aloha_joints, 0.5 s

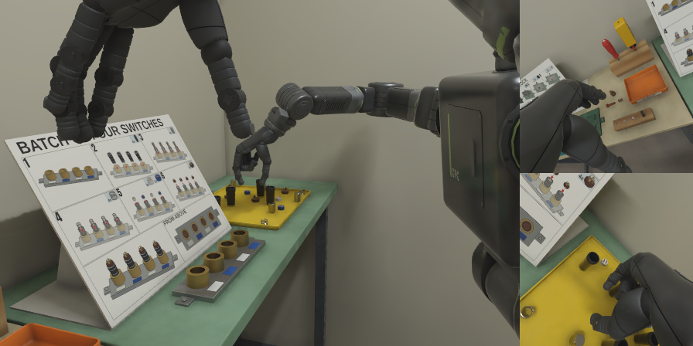R joints 105 76 -96 118 65 -65 50, 486 -339 93, 1 0 -100, 100 -4 1, 24, tips 15 20 124, 15 74 126, 6 43 74, -10 40 66, -21 39 60. L joints 108 71 -55 107 85 -102 33, 438 370 312, 0 0 -100, -100 0 0, 96, tips 15 12 123, 21 -106 124, 4 -106 125, -13 -107 122, -28 -104 102. Torso joints 214. Base. Camera 325 672 343, 13 -97 -22, -99 -13 -2
[1.879, 1.242, -0.964, 1.864, 1.483, -1.776, 0.571, 1.00, 0.015, 0.012, 0.123, 0.021, -0.106, 0.124, 0.004, -0.106, 0.125, -0.013, -0.107, 0.122, -0.028, -0.104, 0.102, 1.840, 1.331, -1.675, 2.063, 1.137, -1.138, 0.871, 0.24, 0.015, 0.020, 0.124, 0.015, 0.074, 0.126, 0.006, 0.043, 0.074, -0.010, 0.040, 0.066, -0.021, 0.039, 0.060, 0.214, 0.000, 0.000, 0.000]

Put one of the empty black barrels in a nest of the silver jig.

[1.875, 1.244, -0.965, 1.866, 1.482, -1.772, 0.571, 1.00, 0.015, 0.012, 0.123, 0.021, -0.106, 0.124, 0.004, -0.106, 0.125, -0.013, -0.107, 0.122, -0.028, -0.104, 0.102, 1.869, 1.151, -1.688, 1.877, 1.176, -1.138, 0.861, 0.25, 0.015, 0.020, 0.125, 0.015, 0.074, 0.126, 0.006, 0.043, 0.075, -0.010, 0.041, 0.066, -0.021, 0.039, 0.060, 0.216, 0.000, 0.000, 0.000]
